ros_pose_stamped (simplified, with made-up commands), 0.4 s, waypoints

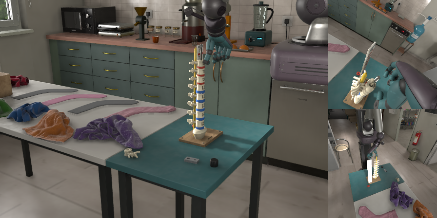R 407 -97 290, 20 7 -98, -9 -99 -9, 23, tips 16 20 107, 17 74 107, 6 44 74, -10 41 66, -21 39 59. Base. Camera -64 1127 561, 45 -83 -32, -88 -47 -1
pose: {position: {x: 0.4074, y: -0.0974, z: 0.2902}, orientation: {x: -0.993, y: 0.048, z: -0.097, w: 0.039}}
gripper: {position: 0.0232}
thumb: {thumb_x: 0.0162, thumb_y: 0.0204, thumb_z: 0.1066}
index: {index_x: 0.0168, index_y: 0.0737, index_z: 0.1072}
middle: {middle_x: 0.0063, middle_y: 0.0436, middle_z: 0.0742}
ring: {ring_x: -0.0103, ring_y: 0.0408, ring_z: 0.0655}
little: {little_x: -0.0213, little_y: 0.0393, little_z: 0.0592}
base: {forward: 0.0000, left: 0.0000, turn_left: 0.000}

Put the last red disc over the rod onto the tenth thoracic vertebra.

pose: {position: {x: 0.4082, y: -0.1529, z: 0.2645}, orientation: {x: -0.968, y: -0.213, z: -0.030, w: 0.127}}
gripper: {position: 0.0218}
thumb: {thumb_x: 0.0162, thumb_y: 0.0214, thumb_z: 0.1066}
index: {index_x: 0.0168, index_y: 0.0725, index_z: 0.1081}
middle: {middle_x: 0.0064, middle_y: 0.0436, middle_z: 0.0743}
ring: {ring_x: -0.0103, ring_y: 0.0399, ring_z: 0.0661}
little: {little_x: -0.0216, little_y: 0.0394, little_z: 0.0583}
base: {forward: -0.0007, left: 0.0002, turn_left: 0.000}
